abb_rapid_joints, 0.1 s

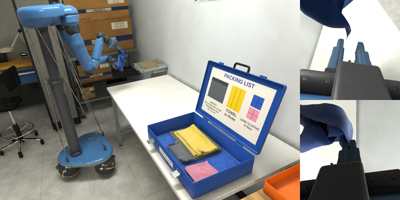R joints -24 7 143 -14 -102 -81, 496 -88 457, 76 7 -65, 64 7 76, 2. L joints 10 12 74 76 -100 -145, 497 75 245, -2 -97 -22, -66 18 -73, 26. Torso joints 836. Base. Camera -254 -1943 850, 44 79 -43, 86 -51 -7
T_ROB_R: MoveAbsJ [-24.2,6.9,143.4,-14.4,-101.7,-81.0], vmax, fine, tool0;
T_ROB_R: g_MoveTo 2.4;
T_ROB_L: MoveAbsJ [10.3,12.5,73.5,76.1,-100.4,-144.9], vmax, fine, tool0;
T_ROB_L: g_MoveTo 25.8;
Set_torso [836.3];
Set_base [0.0,0.0,0.0];

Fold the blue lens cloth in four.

T_ROB_R: g_MoveTo 5.0;
T_ROB_L: MoveAbsJ [7.5,16.0,68.4,74.9,-101.4,-151.9], vmax, fine, tool0;
T_ROB_L: g_MoveTo 22.8;
Set_base [0.0,-0.1,0.0];
